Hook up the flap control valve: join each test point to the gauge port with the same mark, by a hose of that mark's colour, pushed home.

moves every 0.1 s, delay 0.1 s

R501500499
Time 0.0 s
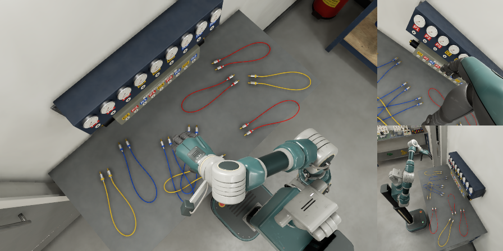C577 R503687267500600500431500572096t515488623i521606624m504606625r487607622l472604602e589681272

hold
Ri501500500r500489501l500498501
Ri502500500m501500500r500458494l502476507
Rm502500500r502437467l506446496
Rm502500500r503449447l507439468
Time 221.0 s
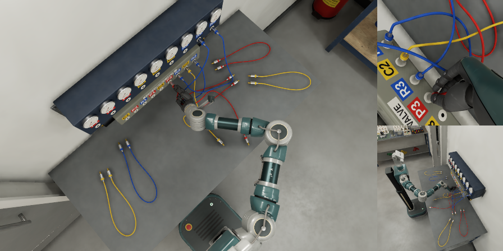C577 R489789360431501573528593525001t516537625i521554626m504551624r490541566l479539560e588747297

R485494513
R485494514
R487496512t496500499m499501502
R488494510t495500498m498503504
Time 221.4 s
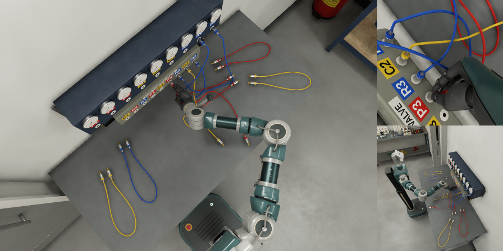C577 R488789361431501572528593525000t516540625i521554626m505553623r490541566l479539560e586746297

R492496505t495500498m498501504
R497497500t495501498m499500504
R499498497t495502499
R500498495t496505499m501502504
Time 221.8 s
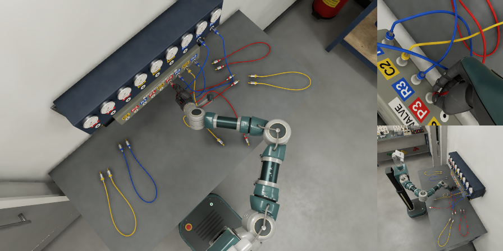C577 R488789361431501573528593525001t514537624i521554626m503551623r490541566l479539560e587746297

R499498496
hold
hold
hold
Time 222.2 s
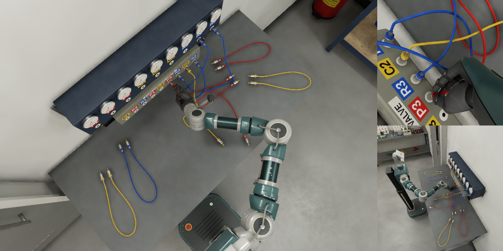C577 R488789361431500572527593526001t512537624i521554626m504553625r490541566l479539560e588746297

Rt503499500i503503500m501505500r500499501
Rt504492500i503509500m502512500
Rt504487500i502512500m503518500
Rt501490500m503518500
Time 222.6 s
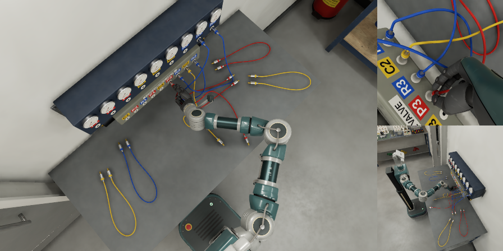C577 R488788361431499572527593526009t515534624i524559626m505557624r490540567l479539560e588746297

Rt499496500m503517501
Rm500503501
R501499498m499496501r500500499
R504497496m498493501
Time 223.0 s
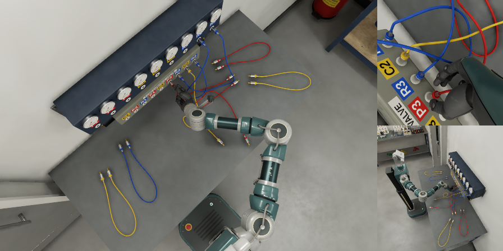C577 R489789360431500573527593526027t515527624i524566626m508572625r490540567l479539560e588746296

R511495493
R521489486r500501500
R528482478
R528474472
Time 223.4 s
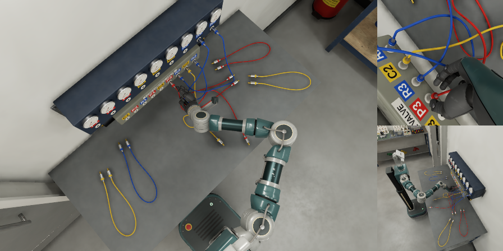C577 R494786357431500573527593526024t515527624i524566626m506566625r490540566l479539560e593746295

R523471470
R514472474
R508477480
R503486488
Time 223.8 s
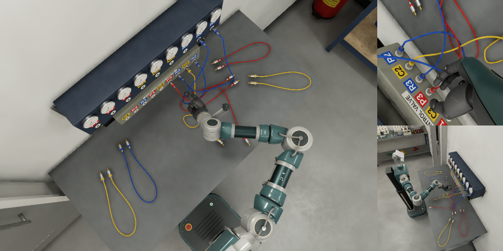C577 R503775347431500573527593526024t515527624i524566626m506566625r490541566l479539560e605745290

hold
hold
R500499499
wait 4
R500498499
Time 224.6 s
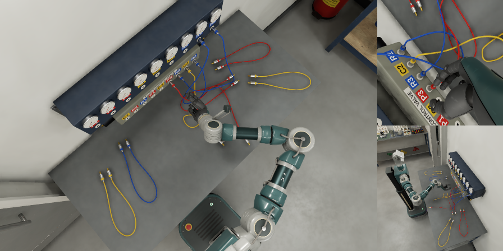C577 R503773345431500573527593526024t515527624i524566626m506566625r490541566l479539560e606744289

hold
hold
hold
B496498500
B486493500
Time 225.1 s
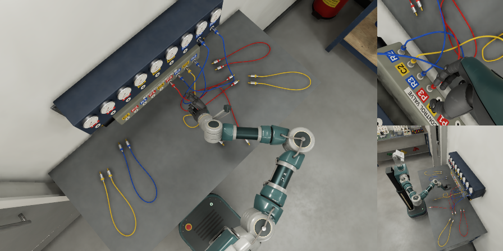C577 R503773345431500573527593526024t515527624i524566626m506566625r490541566l479539560e606744289

B470487501
R504498497 B456481501
B447477500
B445476500
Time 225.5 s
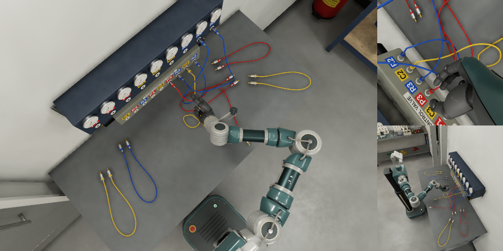C577 R512773341431500573527593526024t515527624i524566626m506566625r490541566l479539560e617744284

B449478500
B459483501
B473489501
hold
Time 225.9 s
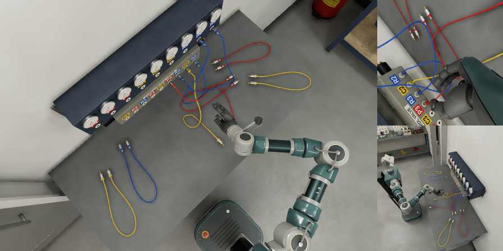C577 R534772332431500572527593526024t515527624i524566626m506566625r490541566l479539560e636744276

hold
hold
hold
hold
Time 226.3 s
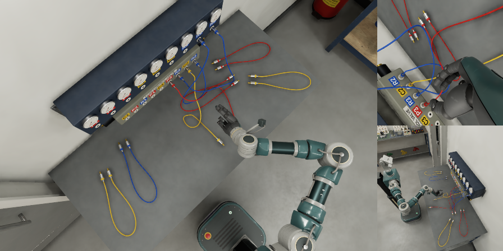C577 R535773331431500572527593526024t515527624i524566626m506566625r490541566l479539560e638744275

hold
hold
hold
hold
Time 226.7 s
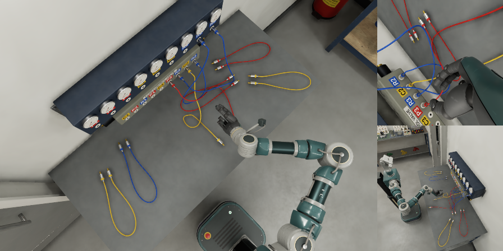C577 R536773331431500572527593526024t515527624i524566626m506566625r490541566l479539560e639744275

hold
R502500500500499499500
R509503506500496496500
R518507514499492492500
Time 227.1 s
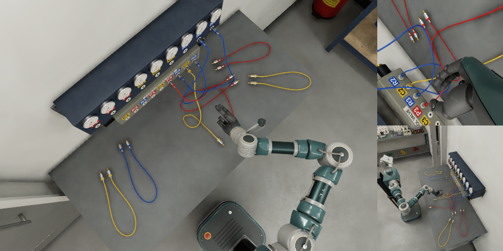C577 R536773331431500572527593526024t515527624i524566626m506566625r490541566l479539560e639744275

R526512521498486486500
R530514525498481481500
R530513526499478478500
R527512524499478478500
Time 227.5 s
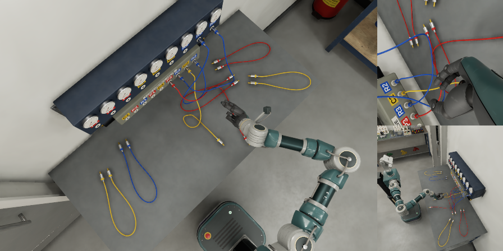C577 R544778339421514559538588530024t515527624i524566626m506566625r490541566l479539560e646745270

R524511522500478478500
R522511521501478478500
R521510520502478477500
R520509519503478477500
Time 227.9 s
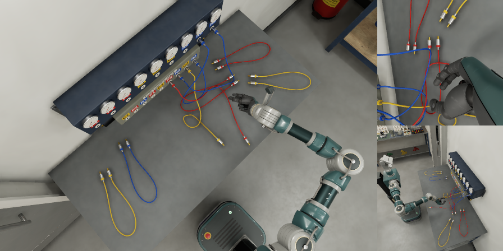C577 R555784348415539534552574543024t515527624i524566626m506566625r490541566l479539560e648745269

R519509518504478478500
R519510518504479478500
R519510518505479478500
R518510518506479479500e484493509
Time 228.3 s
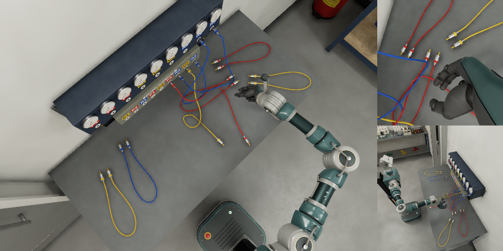C577 R563789355424563512556555562024t515527624i524566626m506566625r490541566l479539560e643745272

R518511518507478479500e485495509
R518511518508479479500
R519513517508479479500
R519513517509479480500
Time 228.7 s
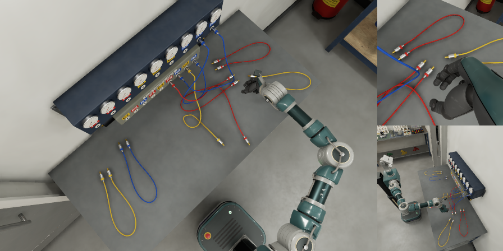C577 R571794363444583499547533582024t515527624i524566626m506566625r490541566l479539560e638743276

R520514518509479480500
R521517519510479480500
R524520521511479480500
R526523522511480482500
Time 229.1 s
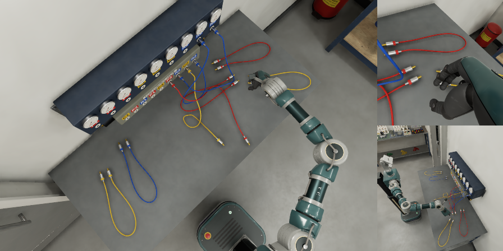C577 R580801371469595497527512595024t515527624i524566626m506566625r490541566l479539560e634744278

R526524522509484487500
R524525520506490492500
R519523514503496496500
R511519508
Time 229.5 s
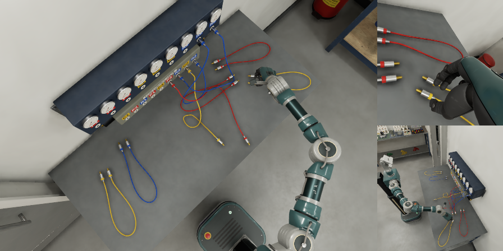C577 R591811380488599503506497600024t515527624i524566626m506566625r490541566l479539560e631747279

R504510502
R501503499501500500500
hold
hold
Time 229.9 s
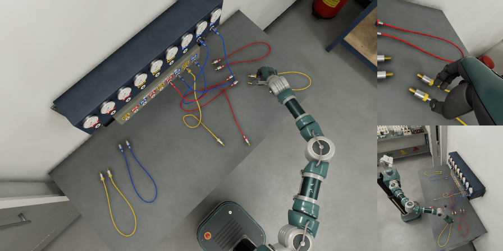C577 R594817383489599504505496600024t515527624i524566626m506566625r490541566l479539560e628750280

hold
hold
hold
R499499497
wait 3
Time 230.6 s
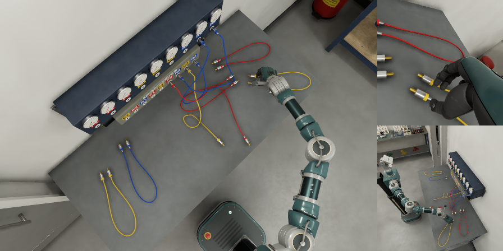C577 R594817383490599505505496600024t515527624i524566626m506566625r490541566l479539560e628750280

R494505498
R489512498
R487517499
R492517499
R496516498
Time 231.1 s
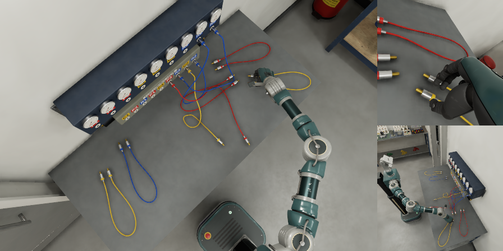C577 R591821383490599505505496600024t515527624i524566626m506566625r490541566l479539560e625751281

R499514497
R500511497
R500509497
hold
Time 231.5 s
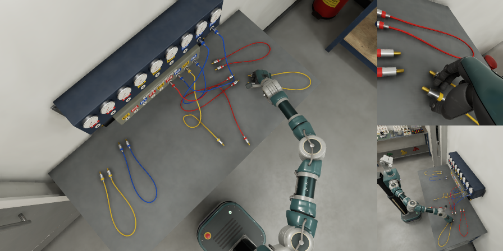C577 R590826383489599505505495600024t515527624i524566626m506565625r490541566l479539560e623754282

Rm500503501
hold
hold
hold
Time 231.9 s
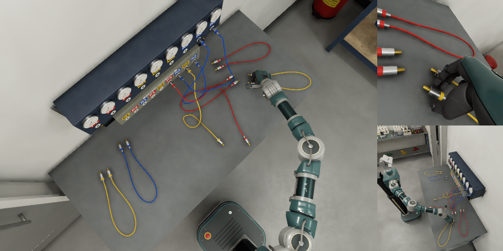C577 R590827383489599505505496600024t515527624i524566626m506566625r490541566l479539560e622754282

R501506498500500499500
Rt501502501i500496500m500498501
Rt500504501i500494500m500496501
Ri500494500m500495500
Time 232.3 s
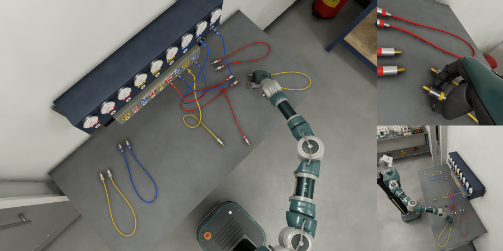C577 R590827383489599504505496600023t515527624i524566626m506566625r490541566l479539560e621754282

Rt500506500i500494500m500494500
Rt500508500i500494500m500494500
Rt500508499i500494500m500495500
Rt500510499i500493500m500494500
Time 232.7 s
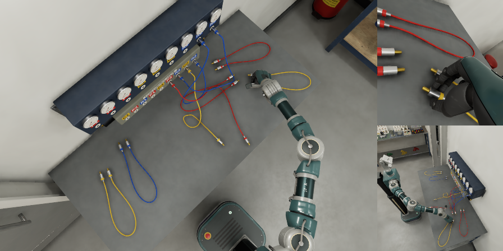C577 R590827383489599504505496600015t515529625i524558626m506559626r490541566l479539560e621754282

Rt501511497i499496498m500497498
Rt502522493i498492496m500493496r500500497l500500498
Rt503532487i497488493m499489493l500500497
R501506498t504534486i497486494m499488494r500500497
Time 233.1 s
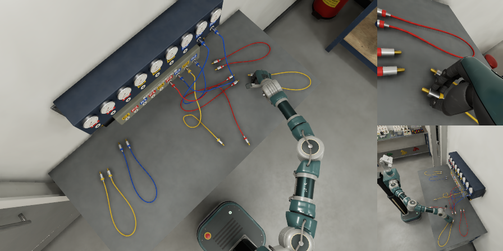C577 R590827383489599504505496600011t515530626i524556626m506557625r490541566l479539560e621754282

R500500499i497485494m499487494r500500497l501500497
R500491498m499486493r500500497
R498480495r500500497l501501498e509487498
R496468488r500500497l500500498
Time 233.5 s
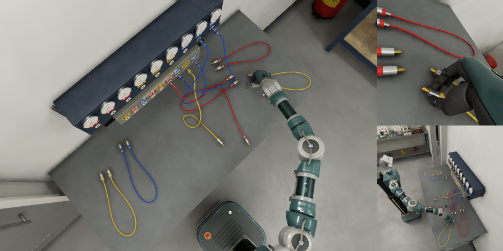C577 R590827383490599504505497600010t515532625i525556626m507557625r490541561l479539556e622754282

R490460478504505500500
R486457470506510499500r500501497l500500498
R482460467509513499500
R482466468510515499500
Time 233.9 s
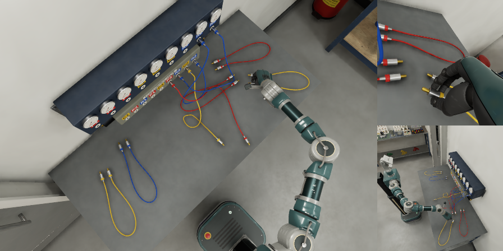C577 R586813377491599509511492599010t514532625i525556626m506557625r490541559l479540554e632746279

R482472470510516498500r499501499l500501499
R482474471510517497500
R482476471510517496500
R482477472510516496500t505531487r500501499l500501499
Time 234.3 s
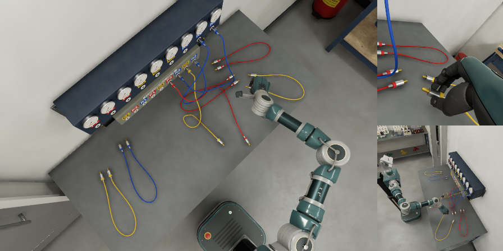C577 R580800366496597525531478592010t514532625i525556626m506557625r490542557l479541552e637743276

R481478472510516495500
R481479472509516495500
R479479470509517494500
R477479469508517494500
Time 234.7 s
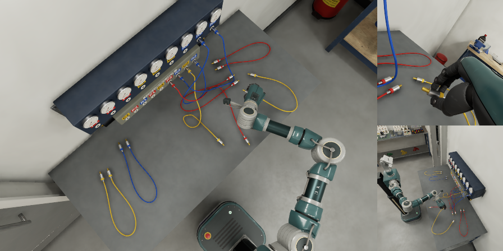C577 R573791356508592538549463579010t515532625i525556626m506557625r490543556l478542551e630742279

R473478467508517493500e457486512
R470478466507516493500i495484493e452480510
R469479467505512494500e450477507
R469483472502508495500e454471502
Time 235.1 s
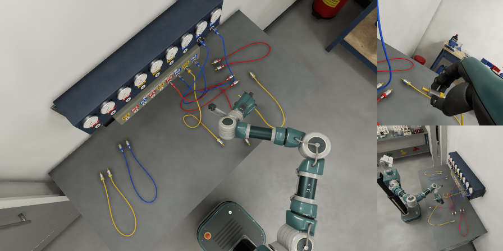C577 R564782344524586546561450561010t515532625i525556626m506557625r490543556l478542551e615736283

R473490483e461474499
R478496493500502499500e471483498
R488501498
hold
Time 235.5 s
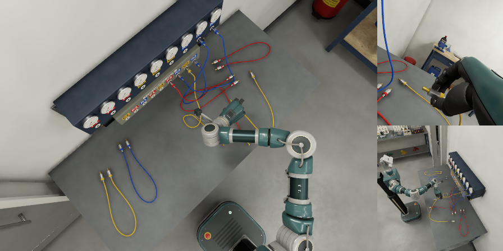C577 R553777337531583546563446556010t515532625i523556626m506557625r490543556l478542551e600727284

hold
R500499498
hold
B502503500
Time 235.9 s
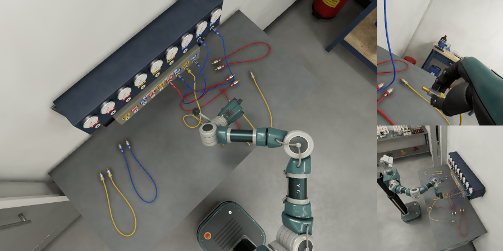C577 R552778337531584545564446555010t515532625i523556626m506557625r490543556l478542551e599726283

B508510500
B516522500
B525534500
B532544500
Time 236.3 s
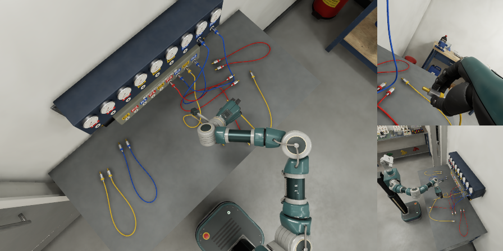C577 R549778337531584545564447555010t515532625i523556626m506557625r490543556l478542551e594726283

B537551500
B539554500
B539554500
B537550500
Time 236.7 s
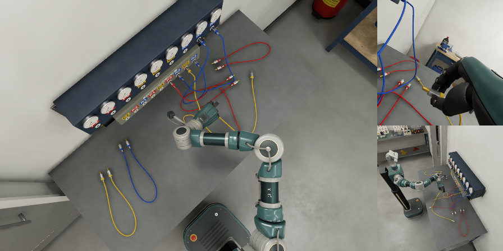C577 R524778333531584545563446556010t515532625i523556626m506557625r490543556l478542551e570727280

B532544500
B526535499
B518525499
B510513500
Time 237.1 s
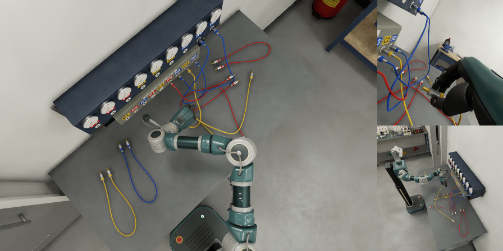C577 R501778330531583545563446555010t515532625i523556626m506557625r490543556l478542551e548727277

hold
hold
hold
hold
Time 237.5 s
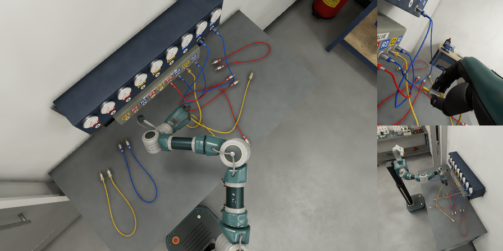C577 R498778330531584545564446555010t515532625i523556626m506557625r490543556l478542551e545727276

hold
hold
hold
hold
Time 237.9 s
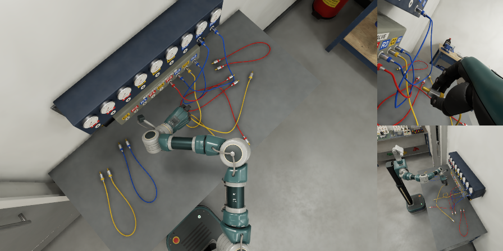C577 R497778330531584545563446556010t515532625i523556626m506557625r490543556l478542551e544726276

R496508504
R490516509
R483522516
R480520519
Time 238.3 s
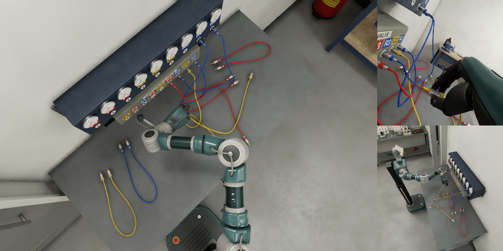C577 R496781332531584545564446555010t515532625i523556626m506557625r490543556l478542551e541728277

R482515518
R486510513
R492504507t503531487
hold
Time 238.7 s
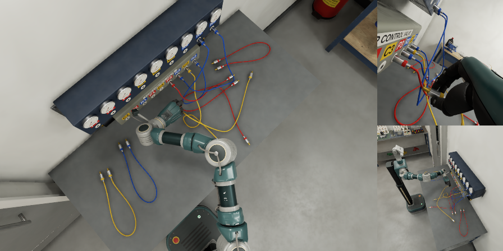C577 R489788339531584545564446555010t515532625i523556626m506557625r490543556l478542551e532733277

hold
hold
hold
hold
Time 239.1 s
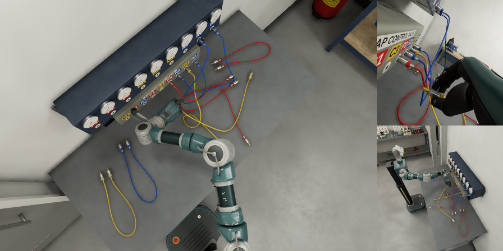C577 R488788340531584545564446556010t514532625i523556626m506557625r490543556l478542551e531733277

R501499499
hold
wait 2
R494498504502500500500
R488497511505500500500
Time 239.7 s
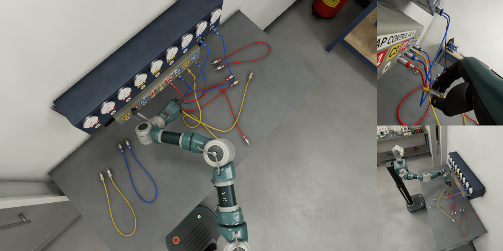C577 R488788340531584545564446556010t514532625i523556626m506557625r490543556l478542551e531733277

R482498516505500500500
R481498518504500501500
R482498517
R484498515502499500500
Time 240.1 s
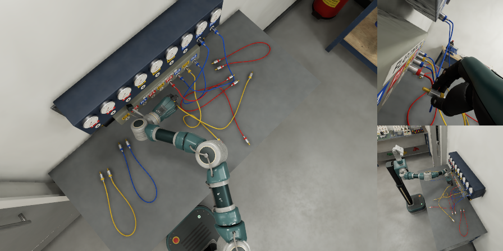C577 R482788346531581550564444553010t514532625i523556626m506557625r490543556l478542551e523735276

R488499511
R490499508
R493498506
R495499504
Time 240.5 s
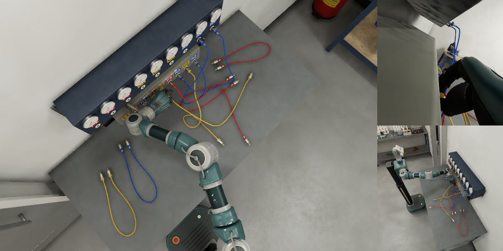C577 R477787352531580551563443552010t514532625i523556626m506557625r490543556l478542551e516738274

R496499502
R497499501
hold
hold
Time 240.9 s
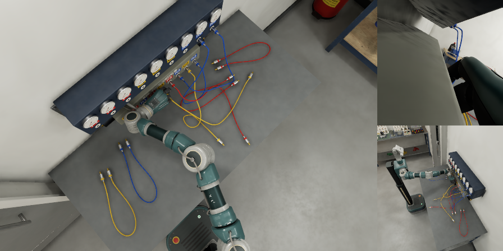C577 R475787354531580551563443552010t514532625i523556626m506557625r490543556l478542551e513739273

Rt506530488
hold
hold
R497499499t507540480i497480490m499481489
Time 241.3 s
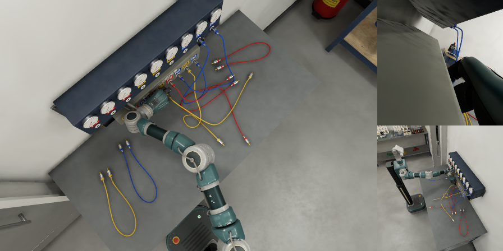C577 R475787354531580551563443552010t514532625i523556626m506557625r490543556l478542551e513740273

R496500499t507542479i496478490m499480489
R494500500t508542478i497478489
R494500500m501482489
R493501501
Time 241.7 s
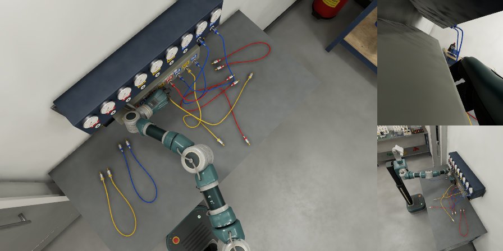C577 R475787354531580551563443552009t513532625i523556626m504557625r490543556l478542551e511740272

R493501501
R493501501
R494501500t507541479m499480489
hold
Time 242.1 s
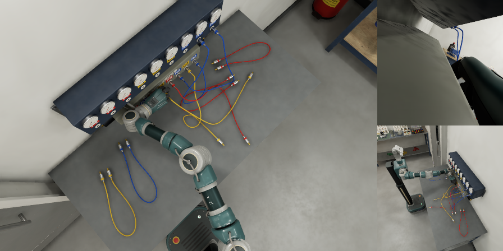C577 R474788355531580551564442551009t514533625i524556626m506557625r490543556l478542551e509741272

hold
R497500499t506532486i496483492m498484491
R500499499t502512497i499494498m499494498
R501499499t500499500i500501500m501500500
